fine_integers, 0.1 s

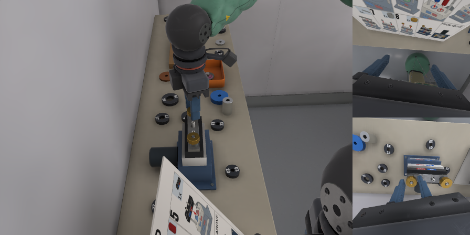R 756 -138 156, 0 0 -100, -41 91 0, 34. L 553 264 233, 0 0 -100, 0 -100 0, 110. Camera 666 402 633, 18 -72 -67, -98 -17 -8
75567,-13822,15640,6595,-30708,4,3362,55277,26365,23319,-31405,-14,26,11000

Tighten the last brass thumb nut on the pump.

75586,-13755,15637,13678,-28264,-34,3362,55273,26381,23310,-31395,-14,14,11000
